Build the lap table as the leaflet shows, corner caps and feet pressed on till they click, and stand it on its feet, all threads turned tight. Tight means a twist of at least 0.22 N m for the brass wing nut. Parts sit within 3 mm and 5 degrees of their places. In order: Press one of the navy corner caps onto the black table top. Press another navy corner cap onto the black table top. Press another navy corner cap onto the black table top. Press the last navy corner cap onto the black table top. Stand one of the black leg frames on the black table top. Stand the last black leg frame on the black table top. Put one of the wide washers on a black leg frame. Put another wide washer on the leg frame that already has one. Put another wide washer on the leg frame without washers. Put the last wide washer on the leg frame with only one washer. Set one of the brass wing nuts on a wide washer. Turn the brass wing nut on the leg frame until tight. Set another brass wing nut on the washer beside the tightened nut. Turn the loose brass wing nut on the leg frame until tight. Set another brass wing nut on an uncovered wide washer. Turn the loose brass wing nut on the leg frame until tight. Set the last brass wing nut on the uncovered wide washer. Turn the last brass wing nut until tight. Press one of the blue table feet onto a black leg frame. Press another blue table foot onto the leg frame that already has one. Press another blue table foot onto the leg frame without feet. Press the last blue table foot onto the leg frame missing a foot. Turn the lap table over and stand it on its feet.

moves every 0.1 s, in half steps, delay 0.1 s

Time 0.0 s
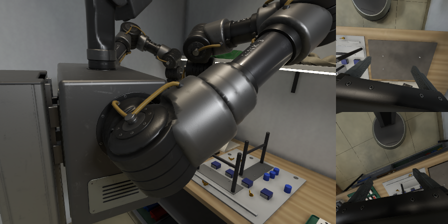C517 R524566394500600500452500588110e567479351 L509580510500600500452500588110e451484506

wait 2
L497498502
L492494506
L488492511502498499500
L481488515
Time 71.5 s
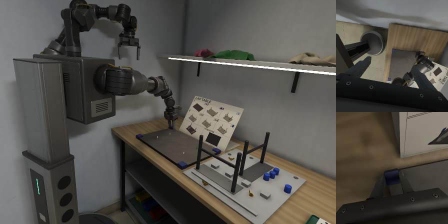C517 R515639607516598514564500423038e489550542 L438515573500600500583500556110e374452556

R502530499
R502534499
R502504503
R503504501
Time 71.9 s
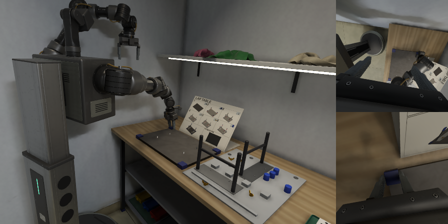C517 R515639607516598514564500423038e487551542 L438515573500600500583500556110e374452556

hold
hold
hold
hold
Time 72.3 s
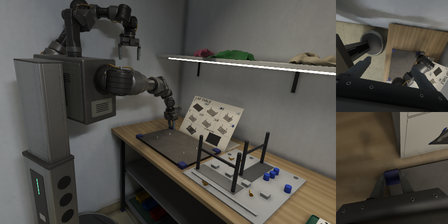C517 R515639607516598513564500423038e489550542 L438515574500600500583500556110e374452556

R500502500500500500515
R500498500
R500482500
R502464499
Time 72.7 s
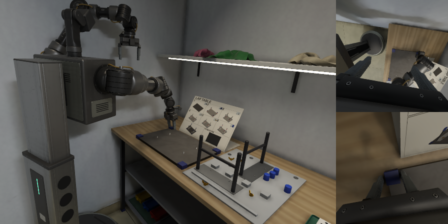C517 R515640607516598513564500423053e489550542 L439515574500600500583500556110e374452556

R513456484498500501500
R530456467497500502500
R558464440495498503500
R579472418495498506497
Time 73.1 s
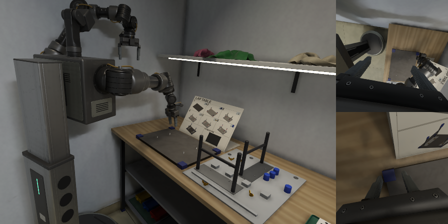C517 R518631604516598512564499423053e498542539 L438515574500600500583500556110e374452556

R591476403493500507500
R590478401495500506500
R588476402496500505500
R590474401495500503497
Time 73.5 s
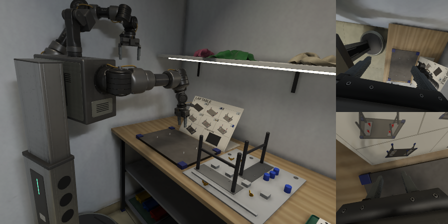C517 R535626586512599509565499424050e519534523 L439516574500600500583500556110e374452556

R588474402
R590476401499500503500e559472410
R589476400499500503500e553474412 Le500500500
R589476400499500503497e544480416
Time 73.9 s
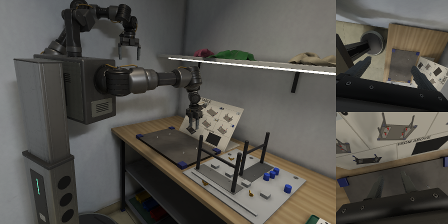C517 R554621565510599507565499424047e533529505 L439516574500600500583500556110e374453556

R588474402e538480415
R587478401500502500500e532486420
R585476402502502499500
R587476401
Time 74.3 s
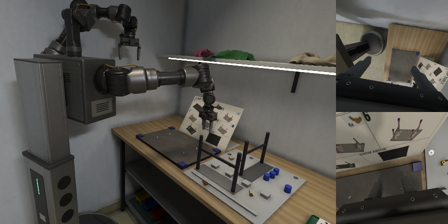C517 R572616544508599508565500424044e541525487 L438516574500600500583500556110e374452556

R587476398502502499500
R586474399503502498500
R584476400505502497500
R584476400504502495500
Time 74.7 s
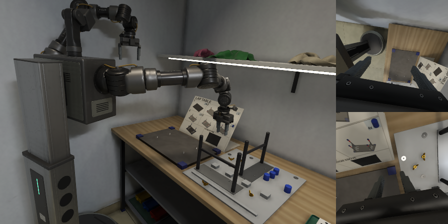C517 R589611522509599509564501423044e545523471 L439515574500600500583500556110e374452556

R586476399503502493500e507514454
R586474399504502492500
R583476399504502492500
R579476404505500489500
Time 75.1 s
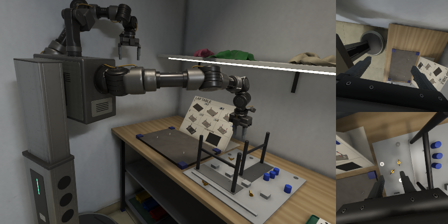C517 R607606501513598513563501422044e546525461 L439515574500600500583500556110e374452557

R565486421505500489500
R547498441504502492500
R527514469
R512524489
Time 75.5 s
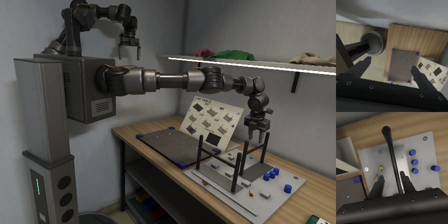C517 R620603484519597516562501422044e546527459 L439515574500600500583500556110e374452557

R503522501
R500512500
hold
hold
